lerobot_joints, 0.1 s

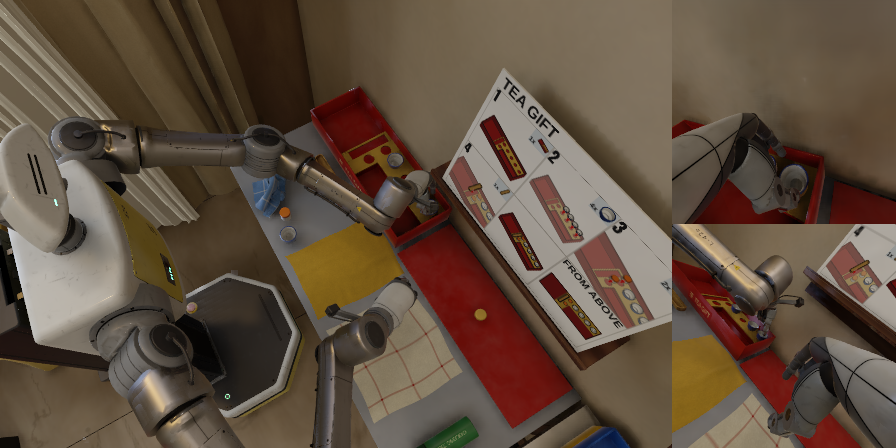R joints 33 88 -58 136 25 -40 66, 540 -307 183, 16 6 -98, 92 34 17, 35, tips 13 16 134, 16 86 136, 7 47 80, -11 43 71. L joints 68 1 -69 53 22 -78 120, 789 -103 96, 23 -25 -94, -73 -68 0, 32, tips 13 -17 134, 16 -84 135, 7 -47 80, -11 -43 71. Torso joints 760. Base. Camera 364 -469 1169, 14 37 -92, 88 -48 -6
{"right_j1.pos": 32.7, "right_j2.pos": 87.7, "right_j3.pos": -58.1, "right_j4.pos": 135.8, "right_j5.pos": 25.3, "right_j6.pos": -40.4, "right_j7.pos": 66.0, "right_grip.pos": 33, "right_thumb_x.pos": 12.8, "right_thumb_y.pos": 15.6, "right_thumb_z.pos": 134.1, "right_index_x.pos": 16.4, "right_index_y.pos": 85.8, "right_index_z.pos": 135.7, "right_middle_x.pos": 6.8, "right_middle_y.pos": 47.0, "right_middle_z.pos": 79.9, "right_ring_x.pos": -10.8, "right_ring_y.pos": 43.4, "right_ring_z.pos": 71.1, "left_j1.pos": 67.6, "left_j2.pos": 1.5, "left_j3.pos": -68.8, "left_j4.pos": 53.5, "left_j5.pos": 22.0, "left_j6.pos": -78.3, "left_j7.pos": 120.4, "left_grip.pos": 31, "left_thumb_x.pos": 13.1, "left_thumb_y.pos": -17.1, "left_thumb_z.pos": 134.0, "left_index_x.pos": 16.2, "left_index_y.pos": -83.9, "left_index_z.pos": 135.5, "left_middle_x.pos": 6.8, "left_middle_y.pos": -46.7, "left_middle_z.pos": 80.1, "left_ring_x.pos": -10.7, "left_ring_y.pos": -43.1, "left_ring_z.pos": 70.8, "t1.pos": 760.2, "forward.pos": 0.0, "left.pos": 0.0, "turn_left.pos": 0.0}

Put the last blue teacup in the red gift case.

{"right_j1.pos": 32.7, "right_j2.pos": 87.7, "right_j3.pos": -58.1, "right_j4.pos": 135.8, "right_j5.pos": 25.3, "right_j6.pos": -40.4, "right_j7.pos": 66.0, "right_grip.pos": 33, "right_thumb_x.pos": 13.3, "right_thumb_y.pos": 15.6, "right_thumb_z.pos": 134.2, "right_index_x.pos": 16.4, "right_index_y.pos": 86.2, "right_index_z.pos": 135.7, "right_middle_x.pos": 6.8, "right_middle_y.pos": 47.8, "right_middle_z.pos": 79.2, "right_ring_x.pos": -10.8, "right_ring_y.pos": 43.3, "right_ring_z.pos": 70.9, "left_j1.pos": 67.8, "left_j2.pos": 1.6, "left_j3.pos": -68.5, "left_j4.pos": 53.8, "left_j5.pos": 22.2, "left_j6.pos": -78.8, "left_j7.pos": 120.2, "left_grip.pos": 31, "left_thumb_x.pos": 12.6, "left_thumb_y.pos": -17.1, "left_thumb_z.pos": 134.0, "left_index_x.pos": 16.2, "left_index_y.pos": -83.8, "left_index_z.pos": 135.5, "left_middle_x.pos": 6.8, "left_middle_y.pos": -46.7, "left_middle_z.pos": 80.2, "left_ring_x.pos": -10.7, "left_ring_y.pos": -43.0, "left_ring_z.pos": 70.2, "t1.pos": 760.2, "forward.pos": 0.0, "left.pos": 0.2, "turn_left.pos": 0.0}
